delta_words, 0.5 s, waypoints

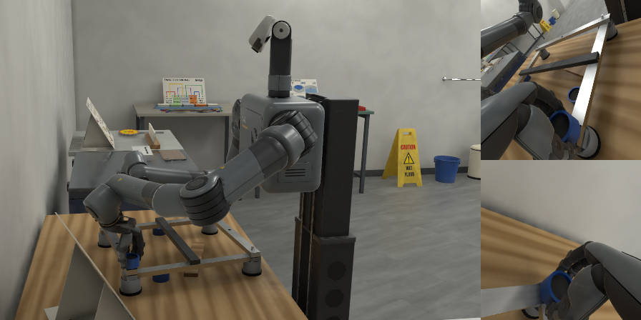R -443 612 1774, 1 100 0, -97 1 25, 45, tips 16 16 123, 26 78 124, 6 77 125, -15 72 121. L -294 614 1423, 0 100 0, -35 0 -94, 44, tips 17 -16 123, 26 -77 124, 6 -77 124, -15 -70 121. Base. Camera 712, 1 22 98, 100 -3 0

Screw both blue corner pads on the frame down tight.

R left 1 down 4 near 1 cw 56 close 15t502507500i500496500m500498500r500500500 L down 2 away 1 cw 63 close 15t500495500i500504500m500503500r500500500 B500500500
